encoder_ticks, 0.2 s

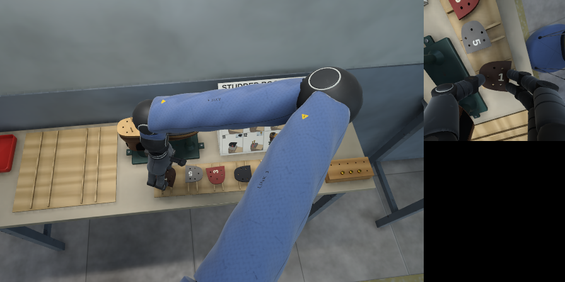R joints 99 42 -122 120 -64 -7 10, 618 -223 860, 0 0 -100, -90 44 0, 43, tips 0 -31 176, 15 35 178, -15 35 178. Torso joints 759. Base. Camera 197 -320 1898, 45 -7 -89, -12 -99 2
3174,2524,655,3412,1324,1966,2167,43,0,-31,176,15,35,178,-15,35,178,759,0,0,2048

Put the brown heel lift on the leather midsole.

3205,2515,651,3426,1321,1990,2090,28,0,-25,175,15,30,177,-15,31,177,758,0,0,2048
